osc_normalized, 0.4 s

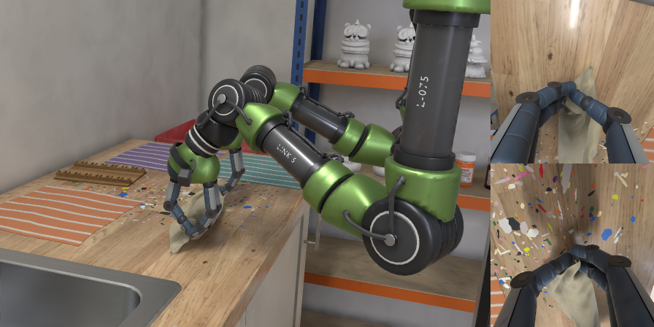R 474 -149 952, 0 1 -100, -100 0 0, 0, tips 0 -7 143, 12 7 145, -12 8 145. L 441 88 952, 1 0 -100, 99 10 1, 0, tips 0 5 143, 12 -3 144, -12 -8 146. Base. Camera 86 950 1330, 28 -92 -27, -95 -30 5

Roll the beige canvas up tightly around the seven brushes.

[-0.058, -0.004, 0.054, 0.000, 0.001, -0.057, 0.99, 0.000, 0.000, 0.000, 0.000, 0.000, 0.000, 0.000, 0.000, 0.000, -0.009, -0.004, 0.059, 0.002, 0.002, -0.049, 1.00, 0.000, 0.000, 0.000, 0.000, 0.000, 0.000, 0.000, 0.000, 0.000, 0.000, 0.000, 0.000]
